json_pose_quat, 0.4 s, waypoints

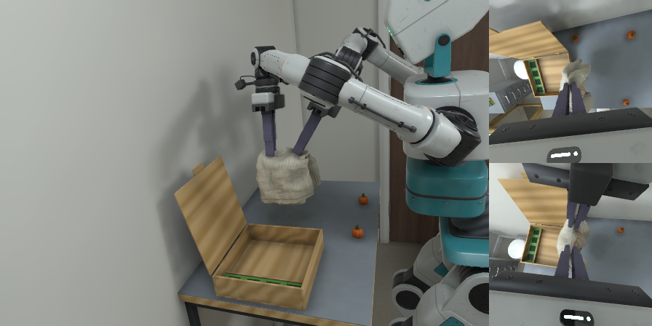R 407 185 289, 50 18 -85, 6 -98 -17, 7. L 487 191 284, -1 17 -99, 5 -98 -17, 7. Base. Camera 120 1075 609, 43 -83 -34, -90 -41 -14
{"right": {"position": [0.407, 0.185, 0.289], "rotation": [0.091, -0.961, -0.005, -0.262], "gripper": 0.007}, "left": {"position": [0.487, 0.191, 0.284], "rotation": [0.086, -0.996, -0.024, 0.005], "gripper": 0.007}, "base": [0.000, 0.000, 0.000]}

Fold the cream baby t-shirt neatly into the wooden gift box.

{"right": {"position": [0.406, 0.163, 0.286]}, "left": {"position": [0.486, 0.167, 0.281]}}
